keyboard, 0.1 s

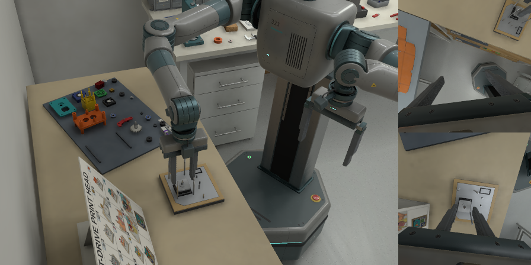R -10 966 898, 0 100 0, 94 0 34, 49. L 375 792 859, 0 100 0, -74 0 67, 128. Base. Camera 1043, 3 66 75, 100 -4 0

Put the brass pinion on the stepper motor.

R> a2 r8 w2
